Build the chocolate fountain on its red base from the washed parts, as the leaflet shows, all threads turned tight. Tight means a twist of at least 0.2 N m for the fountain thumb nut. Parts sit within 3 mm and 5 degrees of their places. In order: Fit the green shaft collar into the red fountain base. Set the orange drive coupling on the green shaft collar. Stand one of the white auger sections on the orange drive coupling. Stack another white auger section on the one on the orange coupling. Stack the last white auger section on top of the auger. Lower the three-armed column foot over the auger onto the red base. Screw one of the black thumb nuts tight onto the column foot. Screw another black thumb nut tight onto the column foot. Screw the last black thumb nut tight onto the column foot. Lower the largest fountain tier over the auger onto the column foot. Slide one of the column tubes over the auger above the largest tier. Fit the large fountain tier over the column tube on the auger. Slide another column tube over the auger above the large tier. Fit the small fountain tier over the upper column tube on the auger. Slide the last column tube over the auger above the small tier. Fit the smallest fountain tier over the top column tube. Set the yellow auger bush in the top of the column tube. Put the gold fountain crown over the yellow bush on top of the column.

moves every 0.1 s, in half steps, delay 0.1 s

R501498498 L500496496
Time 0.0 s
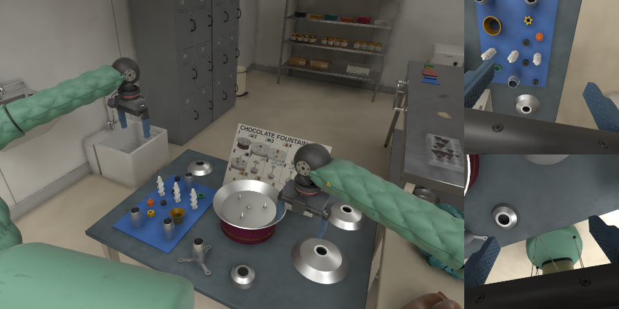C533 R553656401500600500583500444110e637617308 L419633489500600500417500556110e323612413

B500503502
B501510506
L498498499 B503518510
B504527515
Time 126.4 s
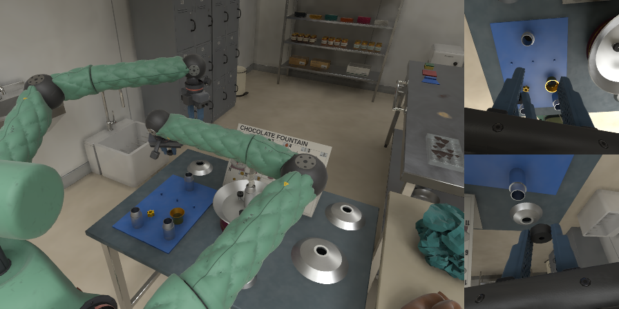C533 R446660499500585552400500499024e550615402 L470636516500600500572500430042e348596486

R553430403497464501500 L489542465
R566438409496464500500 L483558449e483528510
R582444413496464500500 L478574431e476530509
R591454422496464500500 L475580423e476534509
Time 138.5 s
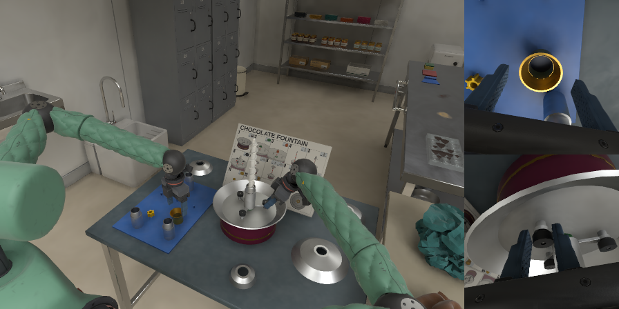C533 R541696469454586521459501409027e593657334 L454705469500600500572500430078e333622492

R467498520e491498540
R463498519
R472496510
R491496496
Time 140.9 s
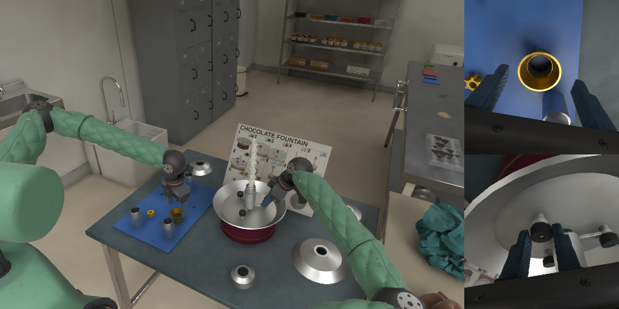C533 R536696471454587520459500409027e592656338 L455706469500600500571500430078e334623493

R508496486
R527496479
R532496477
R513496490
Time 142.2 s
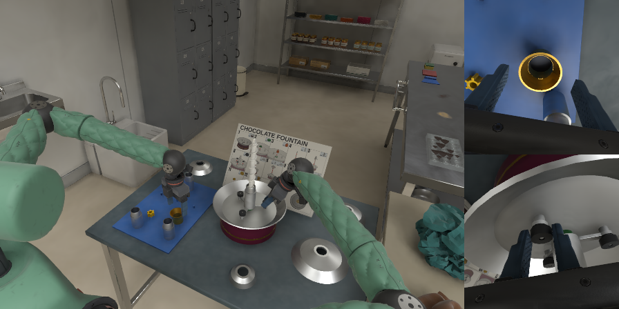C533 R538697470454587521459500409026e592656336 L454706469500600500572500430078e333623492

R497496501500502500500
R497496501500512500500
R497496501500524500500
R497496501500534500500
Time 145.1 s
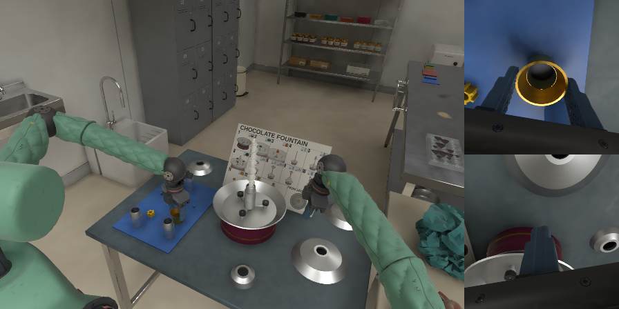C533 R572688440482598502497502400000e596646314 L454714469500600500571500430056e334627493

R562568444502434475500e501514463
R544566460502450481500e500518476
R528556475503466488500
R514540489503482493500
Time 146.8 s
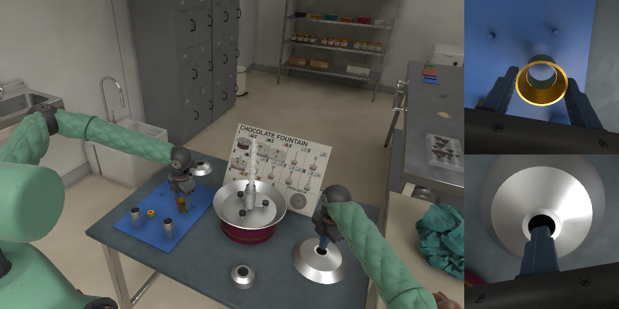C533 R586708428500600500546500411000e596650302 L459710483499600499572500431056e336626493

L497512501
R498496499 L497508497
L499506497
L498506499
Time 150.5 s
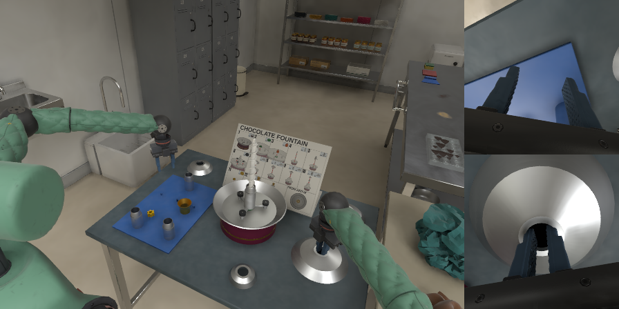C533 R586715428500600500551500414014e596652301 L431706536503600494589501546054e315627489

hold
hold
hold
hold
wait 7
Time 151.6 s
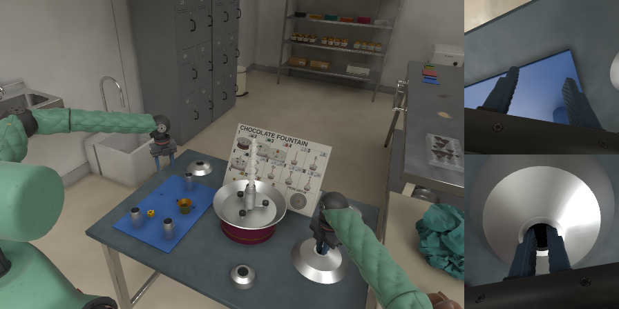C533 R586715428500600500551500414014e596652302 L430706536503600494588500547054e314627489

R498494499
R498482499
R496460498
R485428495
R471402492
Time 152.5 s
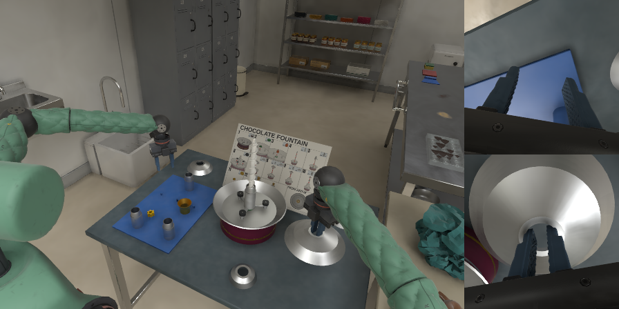C533 R572684425501600500550500414015e596643302 L430706536503600494588500547054e314627489

R405402493
R399408495
R391414500500502500500e496466564
R386424507e494464574
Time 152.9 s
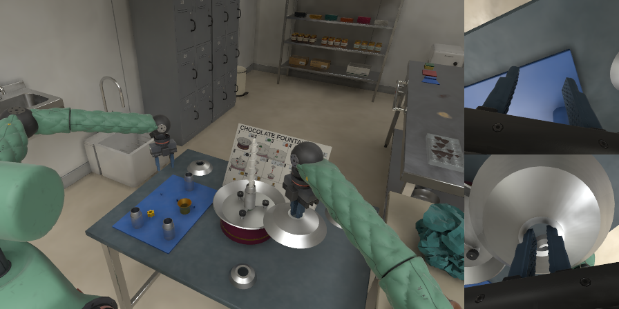C533 R551664424501600500549500413015e596637310 L430706536503600494588501547054e314627489

R381430513e491464586
R382442520499502502500e487468595
R376450529e481468609
R377462536500502500500e476472614
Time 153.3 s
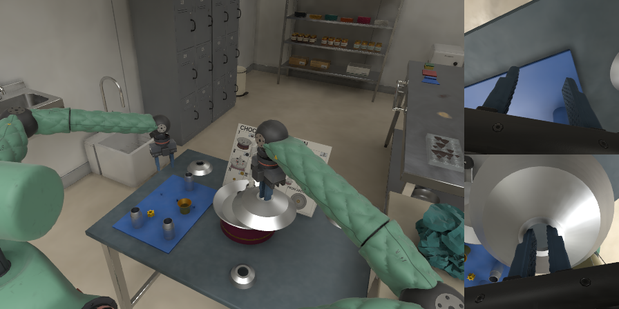C533 R524652429500600500548500412015e593629328 L430706537503600494588500547054e314627489

R378476545e469476622
R379488552e460478627
R385502559500502500500e453486628
R386514566e447490627
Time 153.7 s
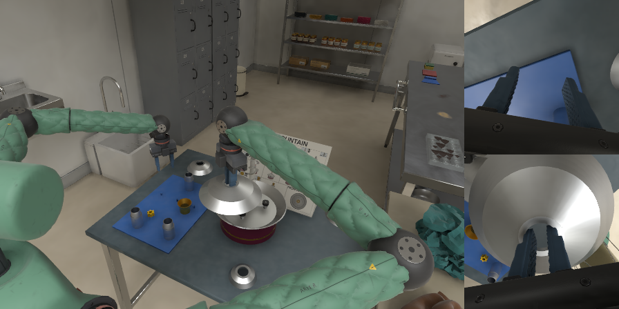C533 R498650440501600500547499412015e585623354 L430706537503600494588500547054e314627489

R392528573501502503500
R402540575
R414552576502502501500
R422562577e440528598
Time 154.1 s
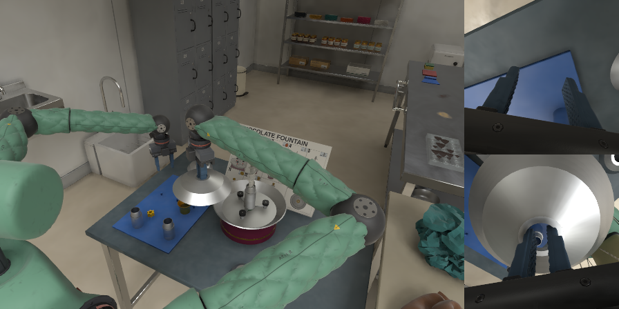C533 R476659457501600500546499411015e572624379 L430706537503600494588500547054e314627489

R431572577e442534588
R439582576500502500500e442548584
R450592570e447552571
R458600562
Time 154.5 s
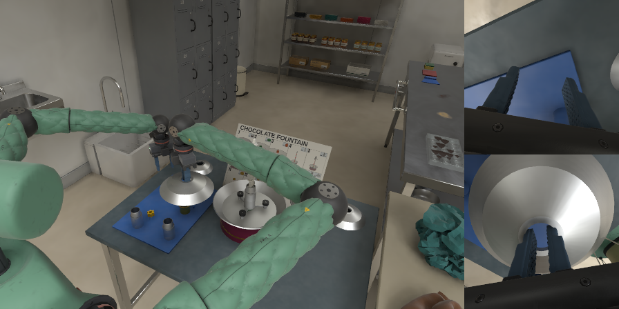C533 R462677474501600499545499410015e560631396 L430706537503600494588500547054e314627489

R471606551
R482606536502502501500
R492594518
R500576504
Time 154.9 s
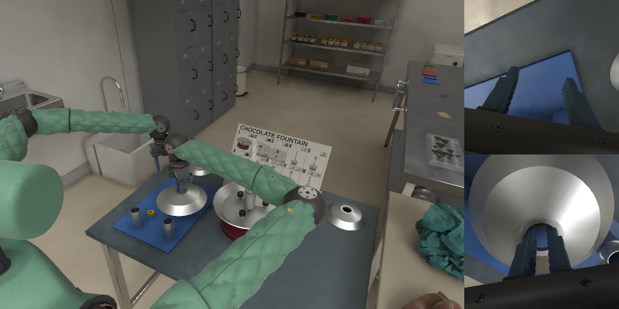C533 R457700483501600499544499410015e554644403 L430706537503600494588500547054e314627489

R503552499
R503530497
R502514496
R501508498
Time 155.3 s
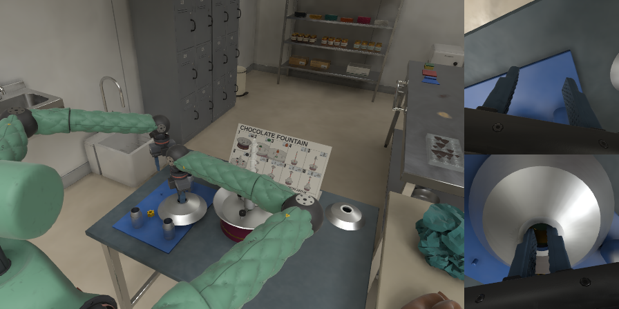C533 R457709483501600499544499410015e554649403 L430706537503600494588500547054e314627489

R501504498
R501502498
hold
hold
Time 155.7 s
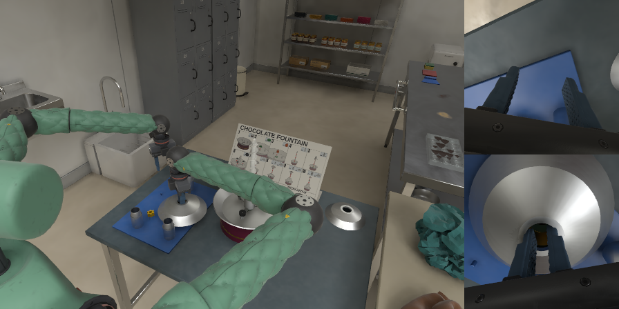C533 R457710483500600500544500410015e554649403 L430706537503600494588500547054e314627489

R503502497500500500493
R503502497500500500493
R502502496500500500493
R502502496501500498495
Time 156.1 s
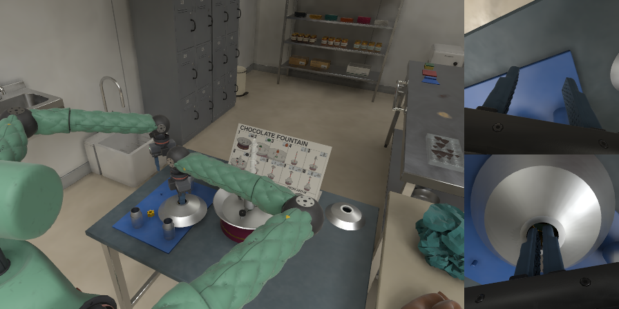C533 R457710483500600500544500410006e555649403 L430706537503600494588500547054e314627489

hold
R502502496498500499500
hold
hold
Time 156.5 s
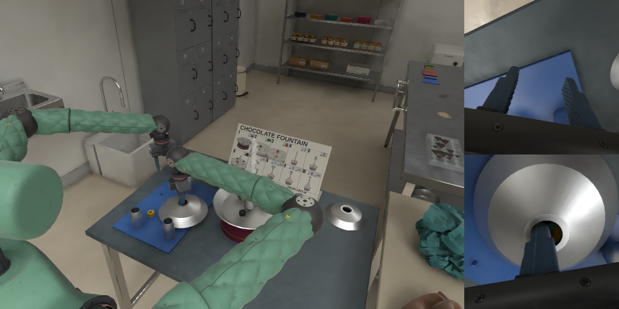C533 R457710483500600500544500410000e554649403 L430706537503600494588500547054e314627489

R502488496 L508492482
R502472496 L519488462e515498505
R504458491500492500500 L532478437e520490504
R508454482501482498500 L542468414e524484504
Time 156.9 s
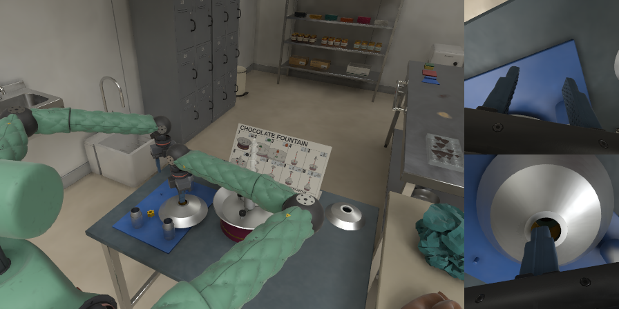C533 R457705482500600500546500411000e555646403 L434704529503600494588500547054e315625489

R520472463501460498500 L548474401e528488506
R532492442501436498540 L546488404e532492507
R536508433503418499540 L533522429500498500500
R536516433503408497540 L519552460
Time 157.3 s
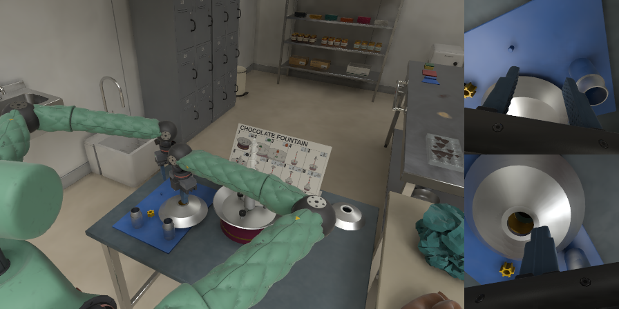C533 R463703472501600502580500440008e563645394 L443703510503600495588500547054e320622490

R534522436503406497540e541510450 L506570485
R531524439503406499524 L499568497
R530528441503410499500 L501544494e518526508
R529536445503416499500 L506518487
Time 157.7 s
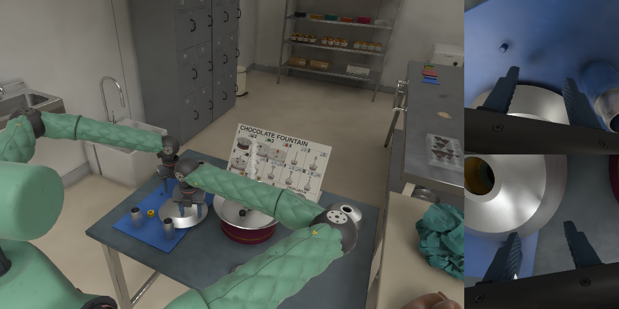C533 R470709458500600505600500507054e572647382 L444717508503600494588500548054e322629491

R517540466502430501500 L505504489
R503542493502448501500
R494532508502470501500
R491518511500488500500 L501498498
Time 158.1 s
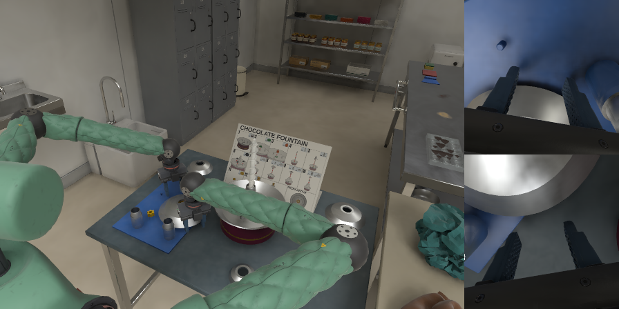C533 R472718455497600507589500546054e575652378 L445718507503600494588500548054e322629491

R495504507
hold
hold
R501498498
hold
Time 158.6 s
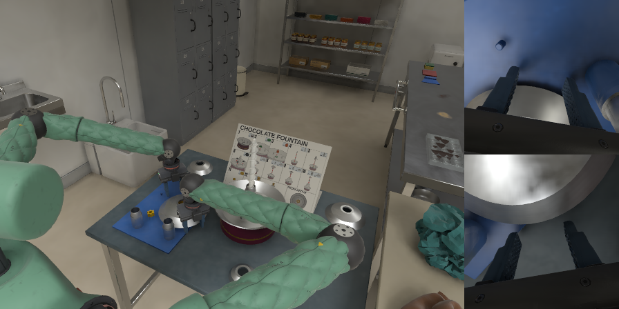C533 R471719456497600506588500547054e574652379 L445718507503600494588500548054e322629491

hold
R503498497
L502496496
hold
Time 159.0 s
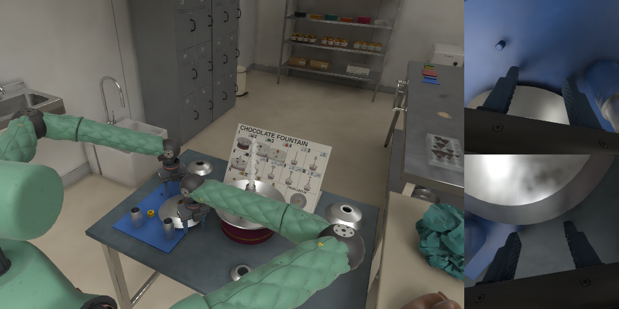C533 R471719456497600506588500547054e574652379 L445718507503600494588500548054e322629491

hold
L501498498
hold
L501500498500502500500
R497498501 L502504496
R497500503 L502508495
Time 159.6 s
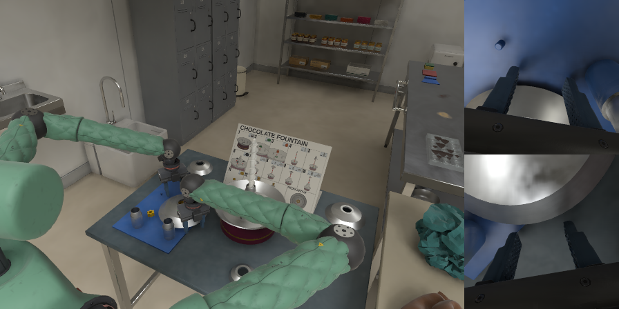C533 R471719456497600506588500547054e574652379 L445718507503600494588500547054e323629491

R498504504499500502500 L503508493
R498504505 L504504491
R496502505 L505500489
R496500505 L505498489
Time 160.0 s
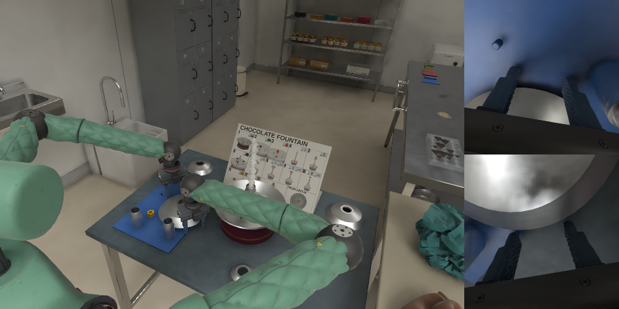C533 R471720458496600506588500547054e573653380 L446721506503600494588500547054e323630492

R496498505 L505496489
R496496505 L503496493
hold
L505496493499500497500
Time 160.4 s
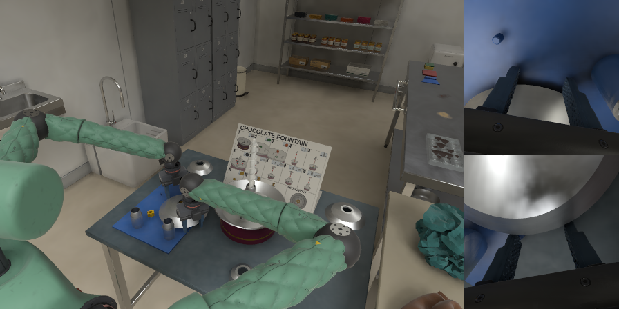C533 R470720459497600505588500547054e573653381 L446721505503600495589500546054e324630492

hold
hold
R497484501 L503484493
R497470501 L503468493
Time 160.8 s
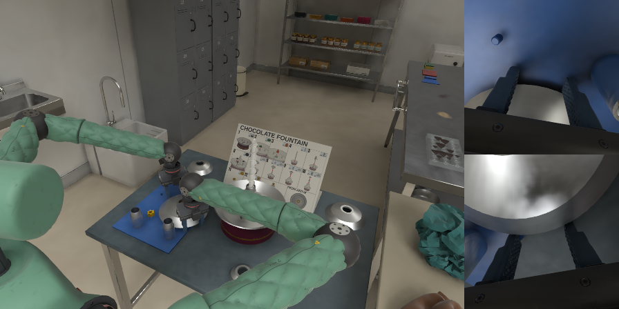C533 R470720459497600505588500547054e573653381 L446721505503600494589500546054e323630492

R497444501504502502500 L503444493e507480499
R497418501 L505420493e508468497
R497396501502504501500 L510398493498502499500e506464496
R498388499502506501500 L511386494498504499500e511462496
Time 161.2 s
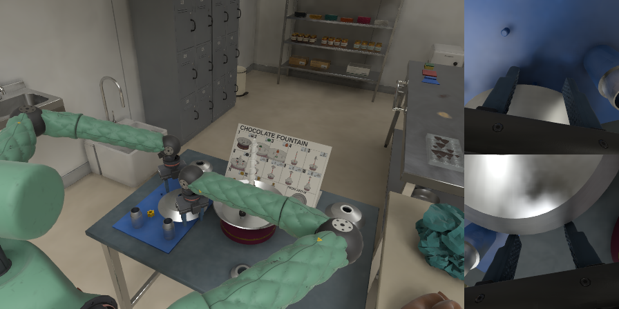C533 R470707459497600506589500546054e573645381 L446707505504600495589499546054e322623490

R498382499502506501500 L516382494498506499500e515460496
R503382497502508501500e497442497 L520382494498506499500e523462497
R506382496502508501500e499444493 L525382493498508499500e529462498
R509382495502508501500e500448489 L530382491498508499500e536462498
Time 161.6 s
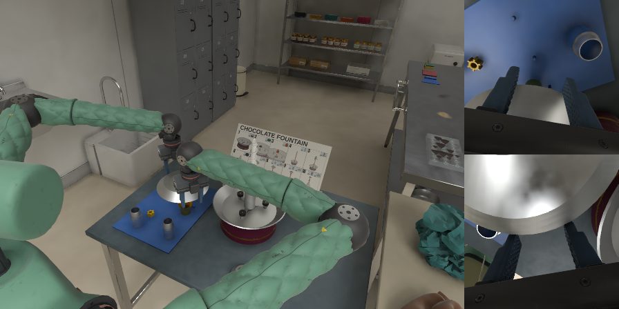C533 R471682458498600506591500542054e573631380 L449683505503600495591499541054e324612488

R514382493502510501500e502450486 L536382492498508499500e545460498
R520382494502510501500e502450481 L542382490498510499500e551458498
R526388492501510503500e503456479 L547386488498508499500e558460497
R531386489504510502500e505456474 L554384486498508499500e567460497
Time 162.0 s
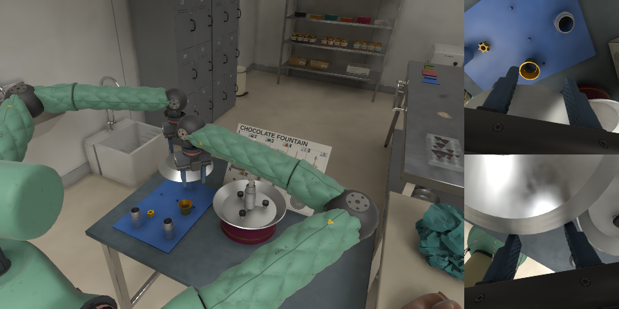C533 R474661456498600506593500536054e573621377 L455662505503600494594499535054e329604487

R538392488504510502500e506462472 L559392484498510499500e576462496
R543396486502510501500e507466470 L566396483498510499500e583464495
R552402486502510501500e511470465 L574404480498508499500e593468493
R562406483502510501500e513474460 L585406480498508499500e602468490
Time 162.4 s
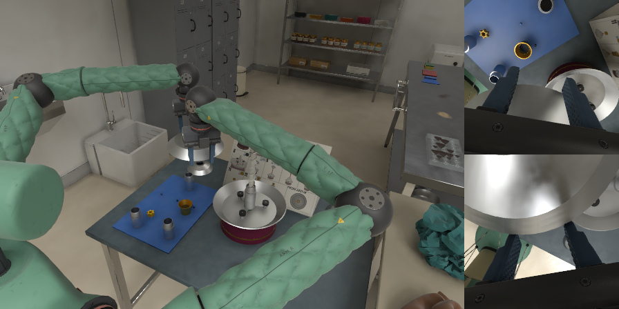C533 R484636453498600506596500527054e576609367 L470636503502600494596500527054e347592485

R573418482502510501500e517484455 L596418476498510499500e613472486
R581432481502508501500e521494452 L601430474498508499500e619480482
R592446479502508501500e524504445 L610446474498508499500e629488480
R595464478503508499500e527514444 L615466472499508497500e630498478
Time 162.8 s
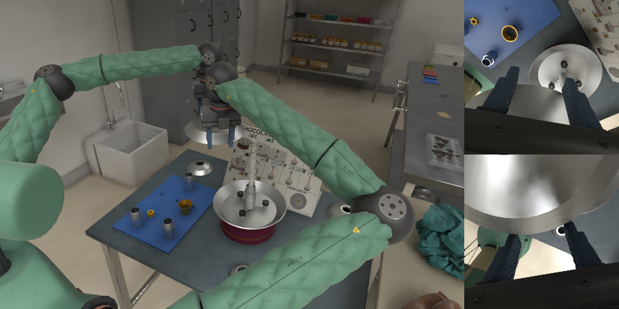C533 R501620449498600506598500520054e581606354 L491620500501600493598500520054e370585480

R597488479503508499500e529526445 L613490471499506497500e628510477
R594510480502506501500e529534445 L608508473499506497500e623520478
R574528485502504501500 L587526477e600530485
R550538491503504499500 L560538483498504499500e576534492
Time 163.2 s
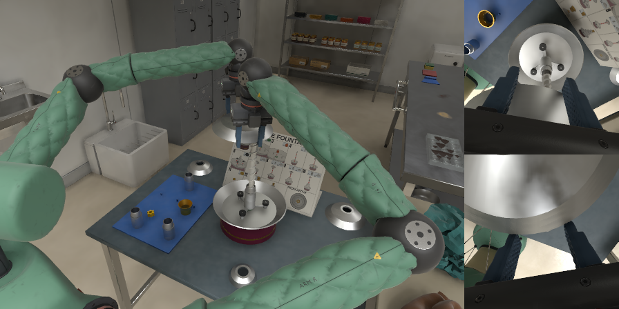C533 R522620444498600506599501515054e587611341 L515620496501600494599500515054e392586476

R519544497 L527544488e545536502
R500544500 L506544492e523534508
R495534502 L499538493
R495524502 L499524493
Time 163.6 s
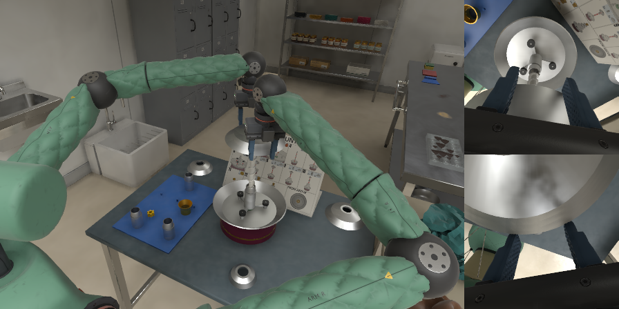C533 R527630443499600506599500514054e589616337 L521630495501600493599500513054e395591477

R497512501 L501510492
hold
L499496493
hold
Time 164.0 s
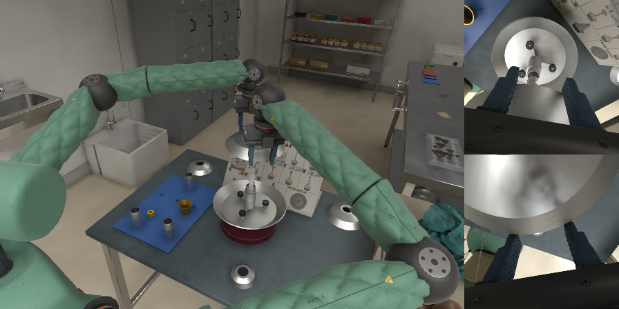C533 R528632443499600506599500513054e589617337 L521633494501600493599500513054e395592477

R494498504 L498498495
R494510504 L497510497
R491526505 L495526496
R494550504 L495550496e509532510
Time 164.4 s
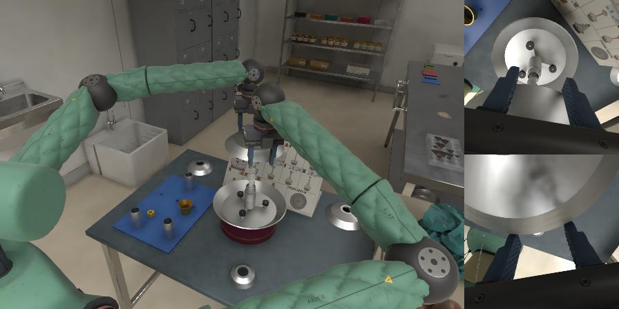C533 R527634443499600506599500513054e589617337 L521634495501600493599500513054e395592478

R494570504 L498570495e510540513
R497580503 L499580493e511548516
R495580502 L499582493e511550514
R495584502 L499584493e511554514
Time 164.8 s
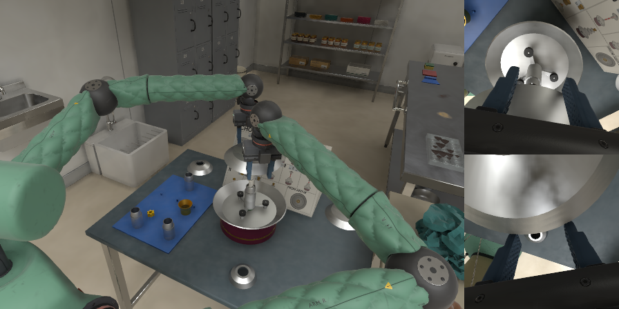C533 R527650443499600506599500514054e591626335 L520651495501600493599500513054e393600482

R495584502 L499582493e514554513
R495580502 L499582493e517552512
R495582502 L499584493e519554511
R497576503 L499576493e518554510
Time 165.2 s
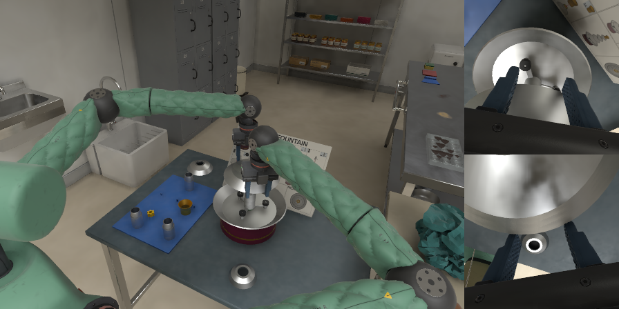C533 R527667443499600506599500513054e593632334 L520668495501600493599500513054e393607484

R497564503 L499562493e516548507
R495544502 L499544493e516534503
R496526500 L499528493
R496508500 L499510493
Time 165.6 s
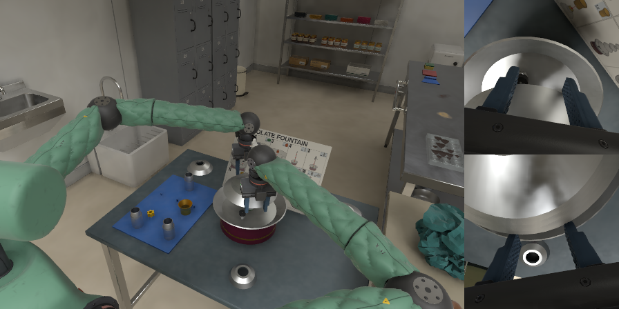C533 R527683443499600506599500513054e593638333 L520683495501600493599500513054e393614486

hold
R497496503
hold
L501496494
R497498501 L501498494
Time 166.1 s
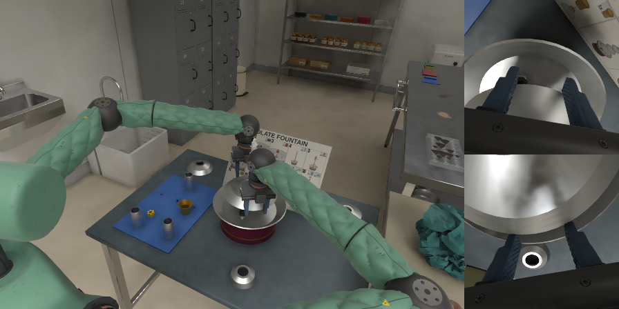C533 R527684443499600506599500514054e593639333 L520684495501600493599500513054e393615486

R497500501 L501500492
R497502501 L501504494
R497504503 L501504494
R497506503 L499506493
